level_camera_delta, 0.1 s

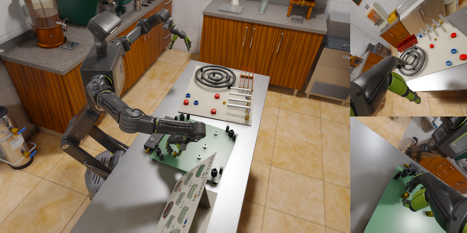R 26 999 884, 0 100 1, -87 -1 50, 25, tips 15 26 124, 24 67 126, 6 67 125, -10 40 66, -22 39 59. L 51 779 1567, 0 100 0, -100 0 3, 96, tips 15 12 123, 21 -106 124, 4 -106 125, -13 -107 122, -28 -104 102. Base. Camera 1948, 2 65 76, 100 -3 0

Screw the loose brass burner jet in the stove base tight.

R500500499499488500499t500500500i500500500m500500500r500500500l500500500 L500500500 B500500500
